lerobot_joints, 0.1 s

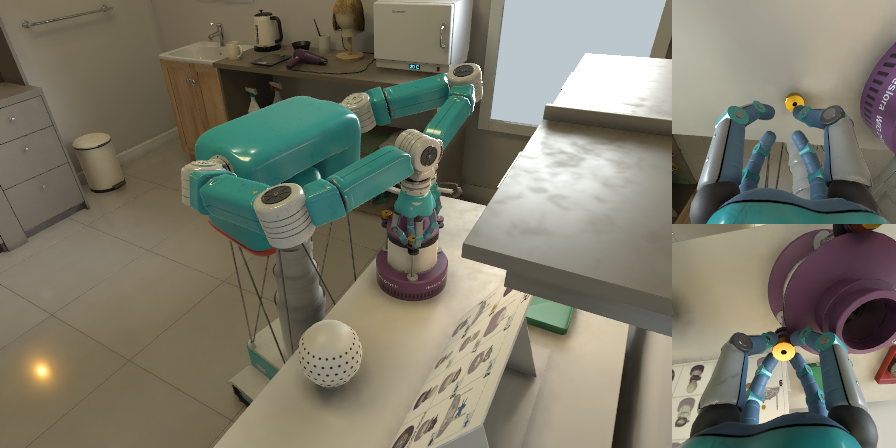R joints 99 30 -64 82 -82 100 -153, 468 -32 174, -1 1 -100, 67 74 0, 23, tips 0 -18 124, 19 0 123, 0 18 123, -18 0 123. L joints 96 66 -92 133 -88 72 57, 342 202 50, 1 0 -100, 88 -47 1, 32, tips 0 22 123, 23 0 123, 0 -23 123, -22 0 123. Torso joints 346. Base. Camera 945 -754 783, -59 59 -55, 74 67 -6
{"right_j1.pos": 98.7, "right_j2.pos": 29.8, "right_j3.pos": -64.4, "right_j4.pos": 82.5, "right_j5.pos": -82.4, "right_j6.pos": 100.2, "right_j7.pos": -153.2, "right_grip.pos": 18, "right_thumb_x.pos": 0.0, "right_thumb_y.pos": -17.9, "right_thumb_z.pos": 123.9, "right_index_x.pos": 18.7, "right_index_y.pos": 0.0, "right_index_z.pos": 123.0, "right_middle_x.pos": 0.0, "right_middle_y.pos": 18.1, "right_middle_z.pos": 123.3, "right_ring_x.pos": -18.1, "right_ring_y.pos": 0.0, "right_ring_z.pos": 123.3, "left_j1.pos": 96.1, "left_j2.pos": 65.5, "left_j3.pos": -91.7, "left_j4.pos": 132.9, "left_j5.pos": -87.9, "left_j6.pos": 71.8, "left_j7.pos": 57.3, "left_grip.pos": 25, "left_thumb_x.pos": 0.0, "left_thumb_y.pos": 22.2, "left_thumb_z.pos": 123.2, "left_index_x.pos": 22.8, "left_index_y.pos": 0.0, "left_index_z.pos": 122.8, "left_middle_x.pos": 0.0, "left_middle_y.pos": -22.7, "left_middle_z.pos": 122.8, "left_ring_x.pos": -22.4, "left_ring_y.pos": 0.0, "left_ring_z.pos": 123.3, "t1.pos": 345.6, "forward.pos": 0.0, "left.pos": 0.0, "turn_left.pos": 0.0}

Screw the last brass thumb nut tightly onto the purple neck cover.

{"right_j1.pos": 99.0, "right_j2.pos": 29.9, "right_j3.pos": -64.7, "right_j4.pos": 82.4, "right_j5.pos": -82.1, "right_j6.pos": 99.9, "right_j7.pos": -143.4, "right_grip.pos": 5, "right_thumb_x.pos": 0.0, "right_thumb_y.pos": -17.3, "right_thumb_z.pos": 122.9, "right_index_x.pos": 15.1, "right_index_y.pos": 0.0, "right_index_z.pos": 123.0, "right_middle_x.pos": 0.0, "right_middle_y.pos": 15.2, "right_middle_z.pos": 123.4, "right_ring_x.pos": -15.1, "right_ring_y.pos": 0.0, "right_ring_z.pos": 123.4, "left_j1.pos": 96.1, "left_j2.pos": 65.6, "left_j3.pos": -91.7, "left_j4.pos": 132.9, "left_j5.pos": -87.9, "left_j6.pos": 71.8, "left_j7.pos": 57.3, "left_grip.pos": 25, "left_thumb_x.pos": 0.0, "left_thumb_y.pos": 22.2, "left_thumb_z.pos": 123.2, "left_index_x.pos": 22.9, "left_index_y.pos": 0.0, "left_index_z.pos": 122.7, "left_middle_x.pos": 0.0, "left_middle_y.pos": -22.8, "left_middle_z.pos": 122.8, "left_ring_x.pos": -22.3, "left_ring_y.pos": 0.0, "left_ring_z.pos": 123.4, "t1.pos": 345.6, "forward.pos": 0.0, "left.pos": 0.0, "turn_left.pos": 0.0}
